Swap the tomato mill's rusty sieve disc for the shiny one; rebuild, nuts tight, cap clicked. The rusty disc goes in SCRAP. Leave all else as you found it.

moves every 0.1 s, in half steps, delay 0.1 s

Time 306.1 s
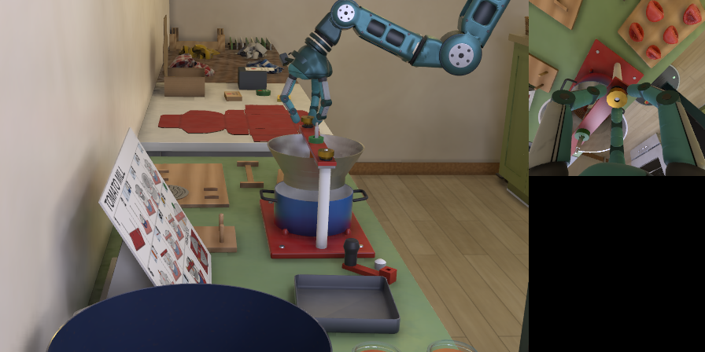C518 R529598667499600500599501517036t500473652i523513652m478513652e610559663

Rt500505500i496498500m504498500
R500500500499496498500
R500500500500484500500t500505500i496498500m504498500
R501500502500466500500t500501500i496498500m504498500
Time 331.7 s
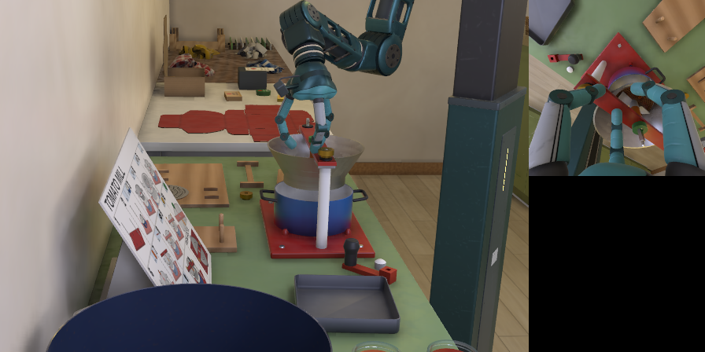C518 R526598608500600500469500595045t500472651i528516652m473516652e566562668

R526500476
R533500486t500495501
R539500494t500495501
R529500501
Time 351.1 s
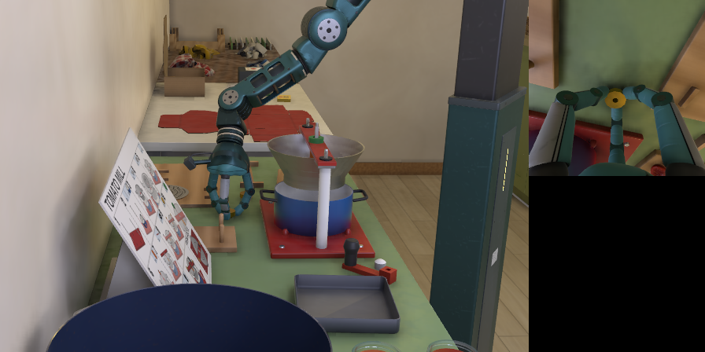C518 R484650650500600500514500599024t500478652i517510651m483510651e536549677

Rt500523488i485485490m516483489
Rt500518491i487489492m514488492
Rt500506498i496496498m505495498
Rt500499500i501500500m499500500
Rt500499500i501501500m499501500
Rt500498500i502501500m498501500
Rt500498500i502501500m498501500
Rt500494500i506504500m494503500
Rt500486501i513508501m487508501
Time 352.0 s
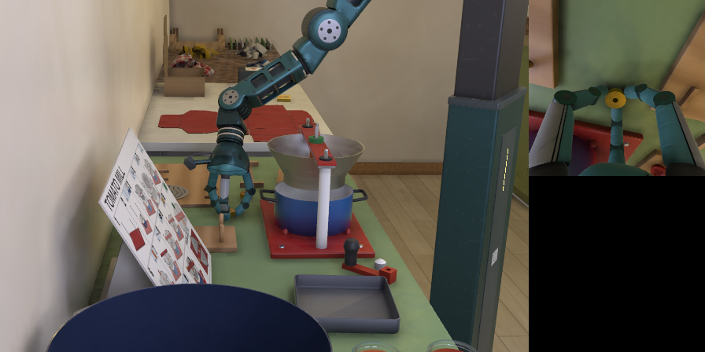C518 R485650650500600499514501599029t500476652i519511651m481511651e536550677

Rt500480500i518511500m482511500
Rt500481500i518510500m482510500
Rt500486499i515509500m485509500
Rt500501500
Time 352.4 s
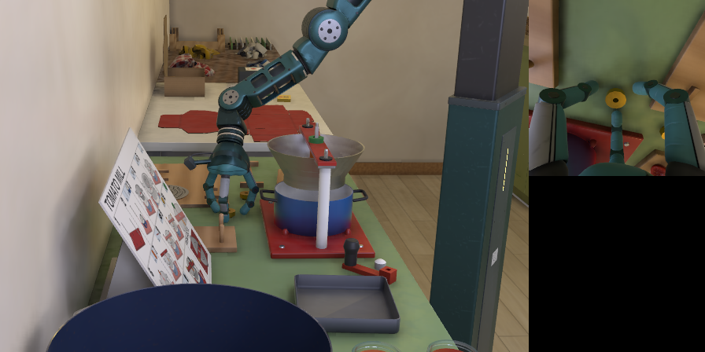C518 R485650650500600500514500599063t500458652i533519651m467519651e536550677

Rt500506501
Rt500508501i503502501m497502501
Ri501500502m500500502
Rt500502500i498499501m502499501
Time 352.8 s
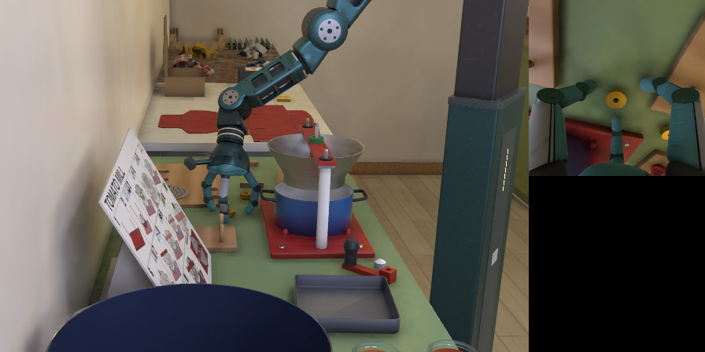C518 R485650650500600500514500599076t500458652i542524651m458524651e536550677

Rt500505499i491495500m509495500
Rt500508498i486492498m514492498
Rt500508498i486492498m514492498
R502502499t500507499i488493498m512493498
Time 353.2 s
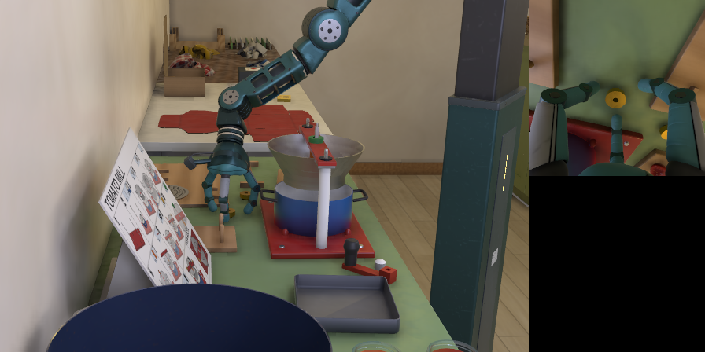C518 R485650650500600500514500599063t500464652i536521652m464521652e536550677

Rt500494502i503502502m497502502
R500498500t500492502i507504503
R500492500t500491502i509505503
R502474499500502500500i507504501m495503501
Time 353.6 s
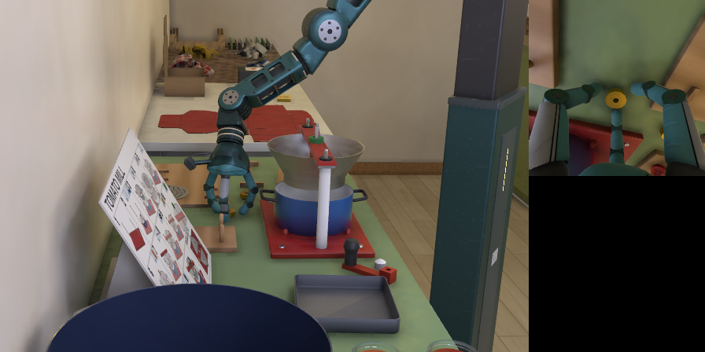C518 R485650650500600500514500599054t500464652i530517652m470517652e537550677

R502452499500504500500t500499500i503502500m498501500
R504430498500510500500i500500499
R504412500500518500500
R507400497500522500500i498499500
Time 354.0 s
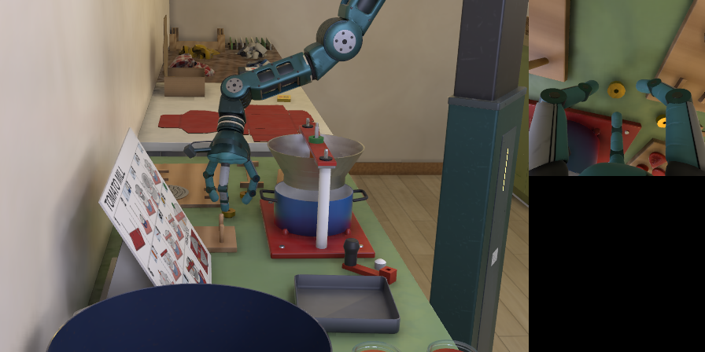C518 R485641650500600500517500599064t500460653i536521653m466520653e547556679

R513392494502524499500
R518388490501524497500
R524388485499524498500
R531392482500524500500
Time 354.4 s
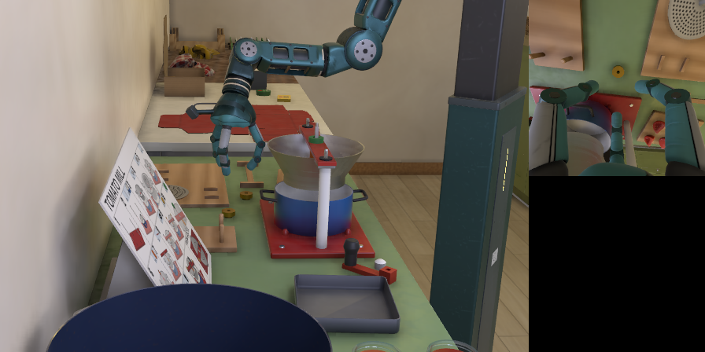C518 R487619649500600500533500594063t500460653i534520653m465520653e557561680

R541396480500522500500
R552400475501518497500
R565410470501514497500
R576424465500510500500
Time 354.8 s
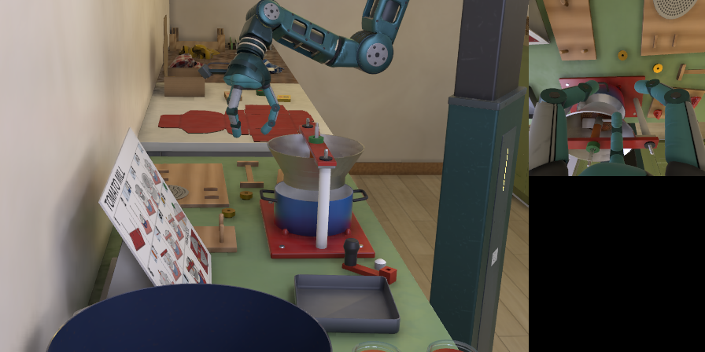C518 R497595644500600500548500588063t500460653i534520653m465520653e564563679

R587440465
R598458464501498497500
R606480467501492497500
R595502472499488498500
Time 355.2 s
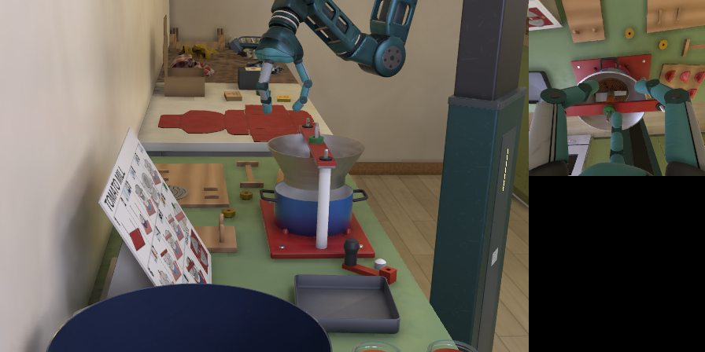C518 R513584638499600500550500586063t500460653i534520653m465520653e570564678

R568524481499488498500
R539530490499492498500
R516520497
R502506499500498500500
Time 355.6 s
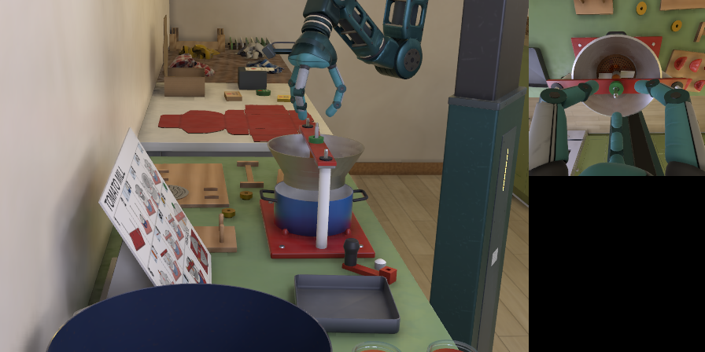C518 R528587633500600500544500590062t500460653i534520653m465520653e580565683

hold
hold
R500520500
R500540500
